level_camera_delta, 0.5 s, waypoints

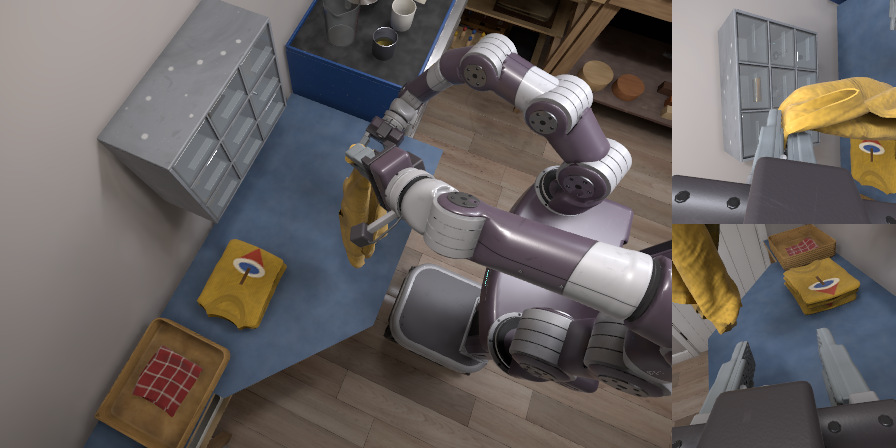R 81 923 500, -58 34 -74, -79 0 61, 59. L 36 531 300, -47 53 71, 37 85 -39, 7. Base. Camera 1957, 0 94 33, 100 0 0

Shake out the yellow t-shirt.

R507494489490504509500 L495513502505525503498 B500500500
